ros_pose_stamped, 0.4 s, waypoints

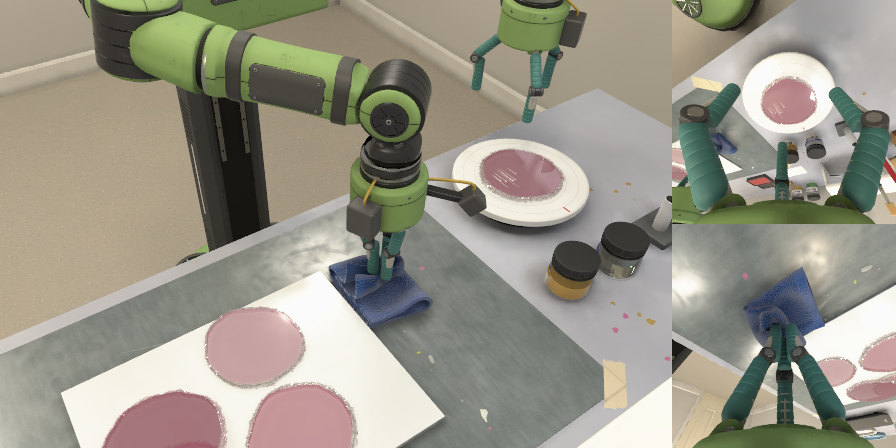R 589 -87 902, 0 -1 -100, 100 -9 0, 7. L 488 216 982, 0 0 -100, 0 100 0, 102. Camera 997 -416 1451, -62 40 -68, 54 84 0
right_pose: {position: {x: 0.5888, y: -0.0870, z: 0.9020}, orientation: {x: 0.739, y: 0.674, z: -0.004, w: 0.002}}
right_gripper: {position: 0.0070}
left_pose: {position: {x: 0.4878, y: 0.2159, z: 0.9818}, orientation: {x: 0.000, y: -1.000, z: 0.000, w: 0.000}}
left_gripper: {position: 0.1020}

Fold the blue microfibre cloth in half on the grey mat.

right_pose: {position: {x: 0.6093, y: -0.0808, z: 0.9022}, orientation: {x: 0.708, y: 0.706, z: -0.005, w: 0.000}}
right_gripper: {position: 0.0063}
